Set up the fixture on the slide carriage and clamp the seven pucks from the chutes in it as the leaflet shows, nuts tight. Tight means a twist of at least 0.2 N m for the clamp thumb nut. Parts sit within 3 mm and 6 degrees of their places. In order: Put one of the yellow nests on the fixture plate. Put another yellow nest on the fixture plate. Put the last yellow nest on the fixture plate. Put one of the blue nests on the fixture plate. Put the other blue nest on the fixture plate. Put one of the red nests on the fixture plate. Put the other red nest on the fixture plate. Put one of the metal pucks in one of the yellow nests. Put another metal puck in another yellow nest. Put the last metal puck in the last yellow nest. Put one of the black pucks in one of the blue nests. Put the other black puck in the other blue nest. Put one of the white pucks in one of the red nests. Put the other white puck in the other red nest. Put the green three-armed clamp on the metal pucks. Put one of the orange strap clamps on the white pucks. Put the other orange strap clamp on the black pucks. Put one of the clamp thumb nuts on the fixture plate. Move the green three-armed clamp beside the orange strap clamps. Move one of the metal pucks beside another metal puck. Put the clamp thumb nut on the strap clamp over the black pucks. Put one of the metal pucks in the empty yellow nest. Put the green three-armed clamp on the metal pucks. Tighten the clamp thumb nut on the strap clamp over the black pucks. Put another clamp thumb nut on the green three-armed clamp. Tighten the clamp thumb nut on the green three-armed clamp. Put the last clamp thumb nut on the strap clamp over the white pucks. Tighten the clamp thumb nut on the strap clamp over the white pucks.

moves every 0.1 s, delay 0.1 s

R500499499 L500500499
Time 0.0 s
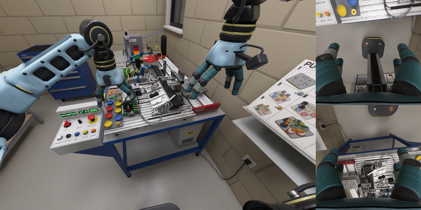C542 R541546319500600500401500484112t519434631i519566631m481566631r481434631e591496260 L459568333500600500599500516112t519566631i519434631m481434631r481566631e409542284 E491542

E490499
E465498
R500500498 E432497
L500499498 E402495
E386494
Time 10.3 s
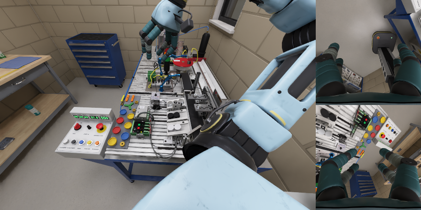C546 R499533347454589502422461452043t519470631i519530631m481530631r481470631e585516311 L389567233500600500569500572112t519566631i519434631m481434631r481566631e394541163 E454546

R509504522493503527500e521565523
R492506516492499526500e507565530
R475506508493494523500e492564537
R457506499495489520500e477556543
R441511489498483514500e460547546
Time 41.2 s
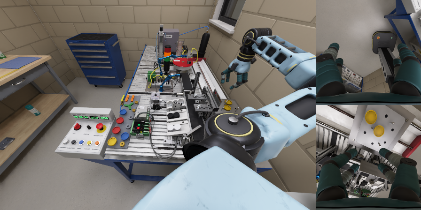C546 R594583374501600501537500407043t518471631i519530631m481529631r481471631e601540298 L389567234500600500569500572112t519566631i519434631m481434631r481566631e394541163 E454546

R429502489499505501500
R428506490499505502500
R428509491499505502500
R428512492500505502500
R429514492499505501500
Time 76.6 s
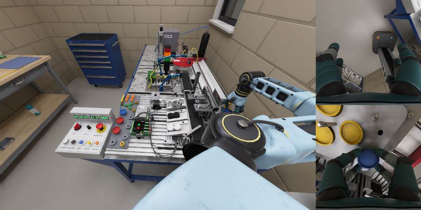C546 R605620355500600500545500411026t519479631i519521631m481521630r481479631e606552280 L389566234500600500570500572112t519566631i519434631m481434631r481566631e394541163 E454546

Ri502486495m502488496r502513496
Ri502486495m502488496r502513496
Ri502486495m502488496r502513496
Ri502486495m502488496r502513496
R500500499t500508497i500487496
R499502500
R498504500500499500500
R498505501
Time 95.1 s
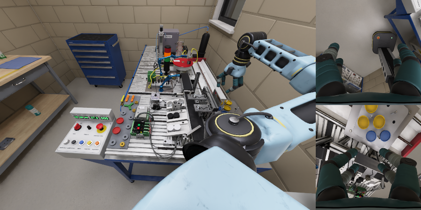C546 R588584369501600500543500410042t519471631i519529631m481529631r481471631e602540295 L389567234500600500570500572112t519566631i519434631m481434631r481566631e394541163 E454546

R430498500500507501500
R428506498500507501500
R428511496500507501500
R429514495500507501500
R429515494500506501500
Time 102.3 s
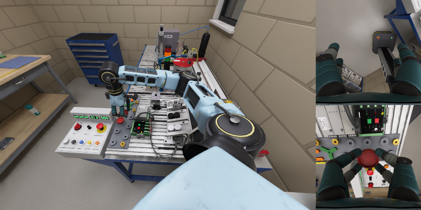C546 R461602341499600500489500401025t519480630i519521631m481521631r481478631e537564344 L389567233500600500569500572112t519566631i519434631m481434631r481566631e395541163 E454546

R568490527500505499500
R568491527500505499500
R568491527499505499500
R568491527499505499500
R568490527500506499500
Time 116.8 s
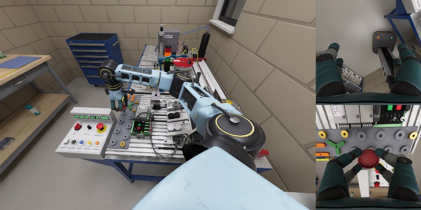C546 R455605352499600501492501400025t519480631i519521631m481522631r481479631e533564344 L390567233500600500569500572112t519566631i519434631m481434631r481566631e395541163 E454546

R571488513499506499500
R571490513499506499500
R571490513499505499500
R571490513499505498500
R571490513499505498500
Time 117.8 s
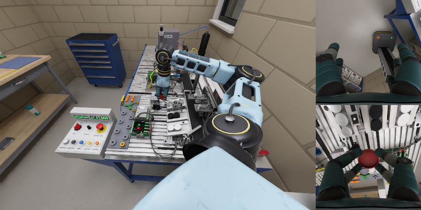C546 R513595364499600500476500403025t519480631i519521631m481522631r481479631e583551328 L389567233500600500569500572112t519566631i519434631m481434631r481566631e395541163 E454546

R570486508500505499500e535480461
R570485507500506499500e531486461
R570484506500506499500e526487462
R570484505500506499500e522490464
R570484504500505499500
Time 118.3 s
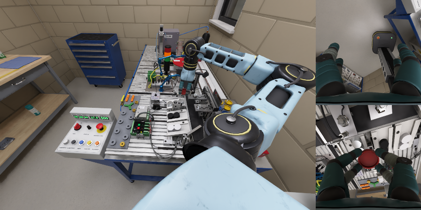C546 R542590368499600500468500405025t519480631i519521631m481522631r481479631e596544312 L389567233500600500569500572112t519566631i519434631m481434631r481566631e394541163 E454546

R570484503500505499500
R570485502500505499500
R571487501500505499500
R571490499500505499500
R571493498500506499500
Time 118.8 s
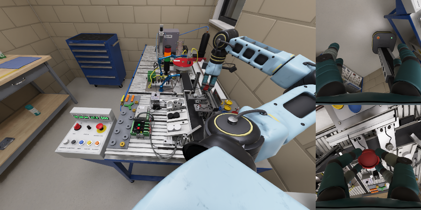C546 R571584369499600500461499408025t519480631i519521631m481522631r481479631e601540299 L389567233500600500569500572112t519566631i519434631m481434631r481566631e394541163 E454546

R571497497500506499500e505499483
R572502496500506499500e504501486
R570510495500506499500e504505489
R568519495500506499500
R562530496500505499500
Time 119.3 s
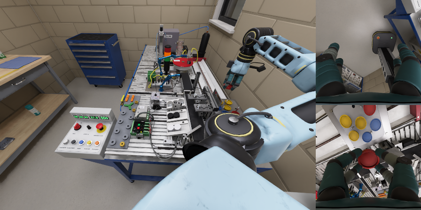C546 R601584369499600499454499411025t519480631i519521631m481522631r481479631e603541293 L389567234500600500569500572112t519566631i519434631m481434631r481566631e394541163 E454546

R558540496501505498500
R552547497501505498500
R546552497501506498500
R535557497
R524558498e500521508
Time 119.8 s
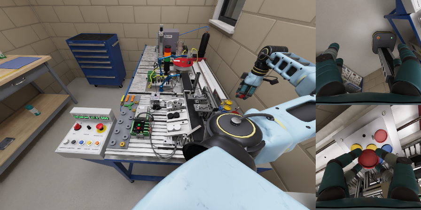C546 R624603368499600500447499415025t519480631i519521631m481522631r481479631e603546295 L389567234500600500570500572112t519566631i519434631m481434631r481566631e394541163 E454546

R513550499
R506538499
R501522499500500499500
R500510499
hold
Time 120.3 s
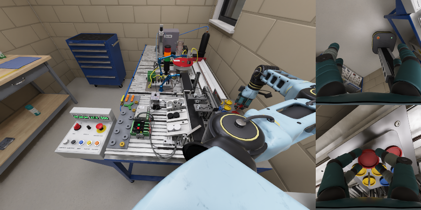C546 R629620367500600500446499416025t519480631i519521631m481522631r481479631e603551297 L389566234500600500569500572112t519566631i519434631m481434631r481566631e394541163 E454546

hold
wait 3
R499499499
R498499498
hold
hold
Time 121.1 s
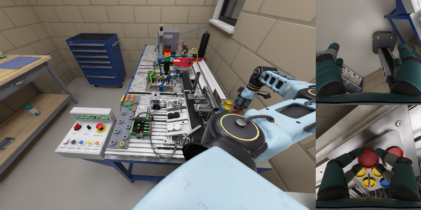C546 R628621367500600500446500416025t519480631i519521631m481522631r481479631e603551296 L389567234500600500570500572112t519566631i519434631m481434631r481566631e394541163 E454546

R500499499t500511496m499481492r499518493
hold
hold
R500501499t499512496m500482494
R500503499
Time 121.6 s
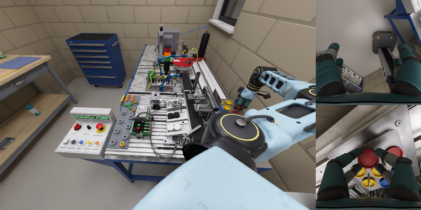C546 R628621367500600500446500416024t519480631i519521631m481522630r481479631e603551297 L389566234500600500570500572112t519566631i519434631m481434631r481566631e394541163 E454546

R500504500
R499504500
R499504500
R499505499
R500505498
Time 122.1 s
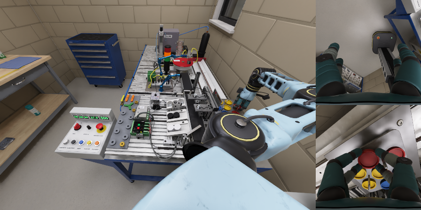C546 R628623367500600500446500416024t519481631i519521631m481522631r481479631e603552297 L389566234500600500570500572112t519566631i519434631m481434631r481566631e394541163 E454546

R500505498
R500504499
R500505499
hold
R500502499
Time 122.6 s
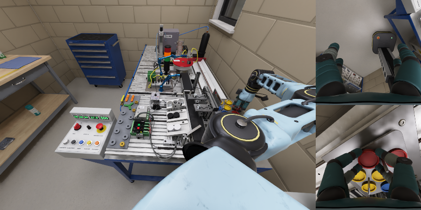C546 R628625367500600500446500416024t519481631i519521631m481522631r481479630e603552298 L389567234500600500569500572112t519566631i519434631m481434631r481566631e394541163 E454546

hold
hold
Rt500506498i500491497m500490497r500509497
R500500499t500499500i500499500m500499500r500499500
R500499499t500498500i500502500m500502500r500498500
R500496499t500496500i500504500m500504500r500496500
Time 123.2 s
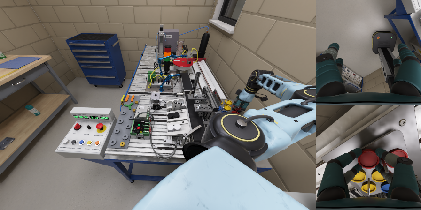C546 R628625367500600500446500416027t519479631i519522631m481523631r481477631e603552298 L389567234500600500569500572112t519566631i519434631m481434631r481566631e394541163 E454546

R500487499t500497500i500504500m500504500
R500476499
R497460499t500497500m500501500
R493448499t499499500i500500501
R483440499500498500500t499504499i500494499m500494499r500506499e501481491
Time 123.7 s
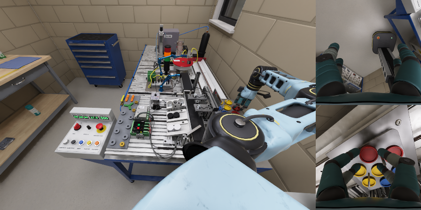C546 R627616367500600500446500416035t519475631i519526631m481527631r481474631e603548296 L389566234500600500570500572112t519566631i519434631m481434631r481566631e394541163 E454546

R473439500500496500500t499501500i500498500m500497500r500502500e501484492
R462442501500495500500t500504499i500493498m500493499r500507499
R454447501500494501500t500499501i500501501m500500501r500499501
R447454501500493501500
R442462501499493501500i500503501
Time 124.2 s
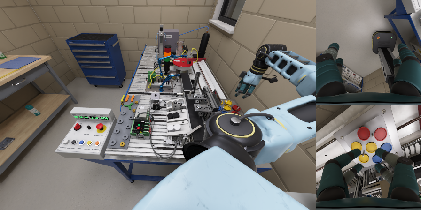C546 R614592368501600501451501413029t519477631i519522631m481522631r481478630e603541292 L389567234500600500570500572112t519566631i519434631m481434631r481566631e394541163 E454546

R436472502499493501500
R432482502499493501500m500501500e497499510
R430492503500493501500
R429498503500493501500
R429503504500493501500
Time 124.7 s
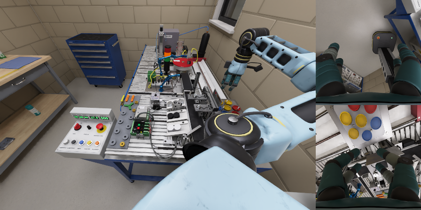C546 R587583370501600500460501408032t519476631i519524631m481524631r481476631e602540296 L389567234500600500570500572112t519566631i519434631m481434631r481566631e394541163 E454546

R429507505500493501500
R430510507500494501500
R430513508499494501500
R431515509499494501500e481513540
R432518510500493501500e477517542
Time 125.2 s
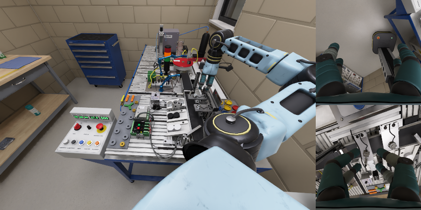C546 R558587373501600500469500405032t519476631i519524631m481524631r481476631e596542310 L389567234500600500570500572112t519566631i519434631m481434631r481566631e394541163 E454546

R433519510500493499500
R434520509500493496500
R435521509499494489500
R437523508499494484500
R444527507498494480500
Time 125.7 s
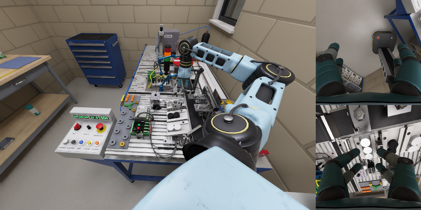C546 R530595377509600499479501402032t519476631i519524631m481524631r481476631e579553331 L389566233500600500570500572112t519566631i519434631m481434631r481566631e394541163 E454546

R453532506499495479500e437529535
R469539503500496484500e454523521
R484545501e474515510
R498543500e492511502
R506535499501499499500
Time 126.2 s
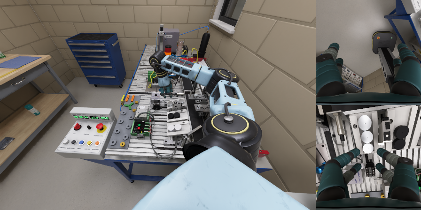C546 R516610379531595498485503401032t519476631i519524631m481524631r481476631e563562339 L389567233500600500570500572112t519566631i519434631m481434631r481566631e395541162 E454546

R507521499
R504510499
hold
hold
hold
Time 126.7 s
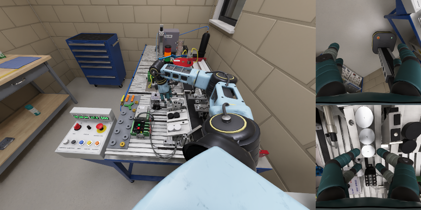C546 R517618380532595499485504401032t519476631i519524631m481524631r481476631e564563339 L389567233500600500569500572112t519566631i519434631m481434631r481566631e395541163 E454546

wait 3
R501499499
hold
hold
R503505499
R505511499
R507518499
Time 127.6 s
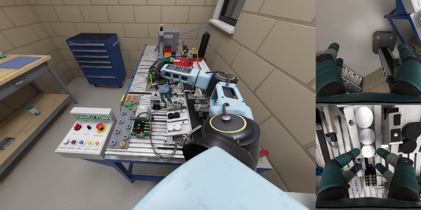C546 R517619380532595499485504401032t519476631i519524631m481524631r481476631e564563339 L389567233500600500570500572112t519566631i519434631m481434631r481566631e395541163 E454546

R508521499
R508520499
R507517499
R504510499
hold
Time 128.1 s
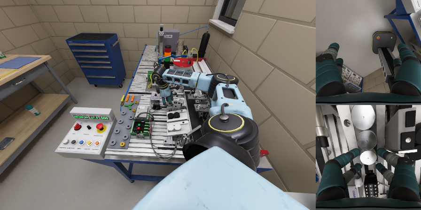C546 R520627380532595499485503401031t519476631i519524631m481524631r481476631e565565338 L389567233500600500570500572112t519566631i519434631m481434631r481566631e395541163 E454546

hold
Rt500506500i500494500m500494500r500506500
Rt500512500i500488500m500488500r500512500
Rt500512500m500488500r500512500
Rt500502499i500497499m500497499r500503499
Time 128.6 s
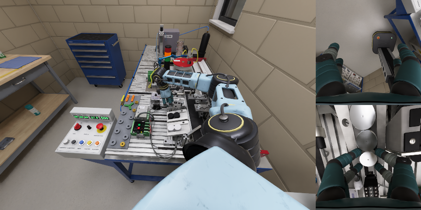C546 R520627380532595499485503401019t519482632i519518631m481517631r481483631e566565338 L389567233500600500570500572112t519566631i519434631m481434631r481566631e395541163 E454546

Rt500505496i500491495m500492495r500508495
Rt500510494i500483491m500485492r500515492
Rm500485493r500516493
Rt500506498i500491496m500493497r500509496
hold
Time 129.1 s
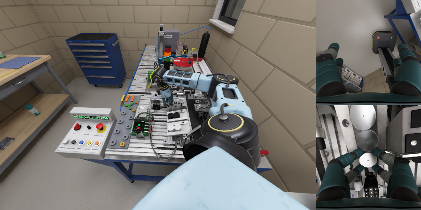C546 R520628379532595499485503401016t519484630i519516630m481515630r481484630e566565338 L389567233500600500570500572112t519566631i519434631m481434631r481566631e395541163 E454546

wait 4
R499499498
hold
hold
R496490499t499507497i500487495m500490496r500512495
R493479499t499508497i500486494m500488495r500514494
R488462499t499509497i500485494m500487495r500515494
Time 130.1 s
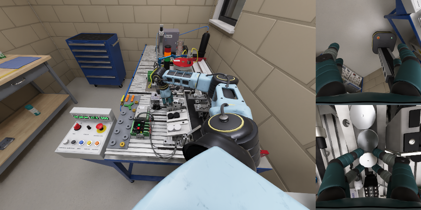C546 R519625379532595499485504401015t519484629i519516630m481515629r481484630e565564338 L389567233500600500570500572112t519566631i519434631m481434631r481566631e394541163 E454546

R486450499t499508497
R490443499500500501500t499507498i501487495m501489496r501513495
R500443498500500503500t499508497i501485494m501487495r501514494
R516449496500500510500
R532457494500499516500m501487495r501514494
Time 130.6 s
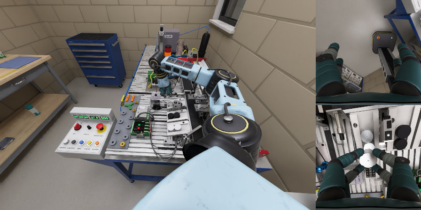C546 R517604379528596499485503401015t519484630i519516630m481515629r481485630e566560338 L389567233500600500570500572112t519566631i519434631m481434631r481566631e395541163 E454546

R547465491500499520500i501485494r501514494
R557471489500498521500
R562475488500498517500
R564476488500499512500
R565478488500499507500e536478452
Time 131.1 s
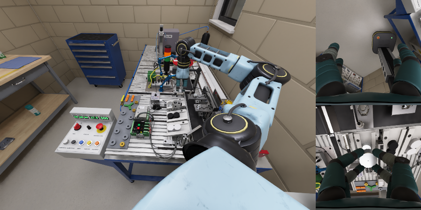C546 R538592376502600500488500401015t519484630i519515630m481515629r481485630e589546321 L389567233500600500569500572112t519566631i519434631m481434631r481566631e394541163 E454546

R565480487500499503500
R566482487500498501500
R567484487
R568486488
R568489490500498499500e512495468
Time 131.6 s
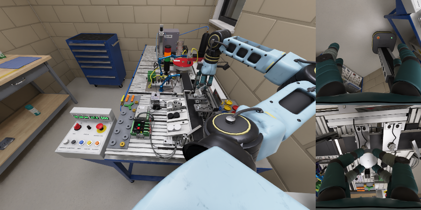C546 R566584371499600500489500401015t519484630i519515630m481515629r481485630e600540303 L389567233500600500569500572112t519566631i519434631m481434631r481566631e394541163 E454546

R568492491e509498474
R568495493500498499500
R569499493
R568506494500498499500
R561520495
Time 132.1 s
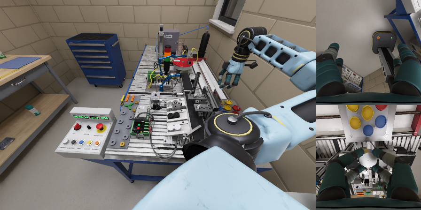C546 R595583369499600500492500400015t519484630i519515630m481515629r481485630e603539293 L389567234500600500569500572112t519566631i519434631m481434631r481566631e394541163 E454546

R552535496500498499500i501484493m501488495r501514494
R540549497e503512497
R529558497500498498500e503515499
R519561498i501484493m501488495r501514494e502516501
R511560498i501485493m501488495r501514494e502517503
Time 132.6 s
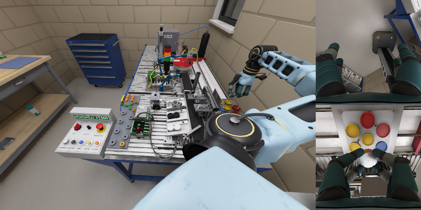C546 R611603368499600500495499400015t519484630i519515630m481515629r481485630e604543292 L389566234500600500569500572112t519566631i519434631m481434631r481566631e394541163 E454546

R506550499i501484493m501488495r501514494
R502537499i501485493m501488495r501514494
R500522499i501485494m501488495r501514494
Ri501485494m501488495r501514494
Ri501485493m501488495r501514494
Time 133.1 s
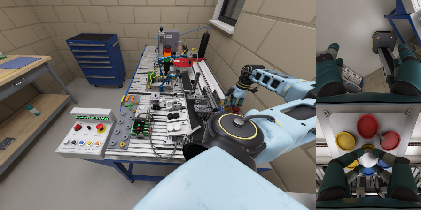C546 R613619368500600500495500400015t519484630i519515629m481515629r481485630e604548293 L389567233500600500570500572112t519566631i519434631m481434631r481566631e394541163 E454546

Rt499504499i501490496m501493498r501509497
Ri501490496m501493498r501509497
Ri501490497m501493498r501509497
R500500499i500491497m500492497
R500502500
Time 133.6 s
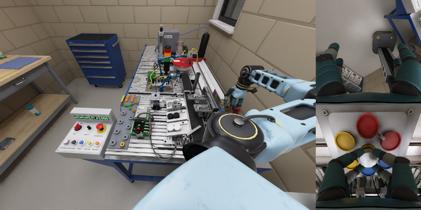C546 R613619368500600500495500400016t519484630i519516630m481515630r481484630e604548293 L389567234500600500570500572112t519566631i519434631m481434631r481566631e394541163 E454546

R500504500
R500505500
R500505499
R500504498
R500504498
